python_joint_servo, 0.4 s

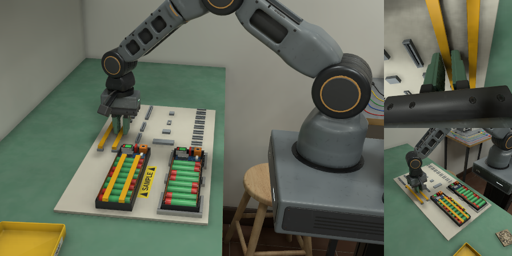R joints 16 52 82 0 47 -108, 577 -150 33, 0 0 -100, 100 4 0, 14. Torso joints 515. Base. Camera 291 849 559, 8 -89 -45, -99 -11 5
arm.servo_j([0.282, 0.901, 1.423, -0.002, 0.816, -1.890])
arm.gripper.move(0.014)
torso.move(0.515)
base.move(0.000, 0.000, 0.000)

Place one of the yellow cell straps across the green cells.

arm.servo_j([0.282, 0.891, 1.426, -0.001, 0.823, -1.890])
arm.gripper.move(0.000)
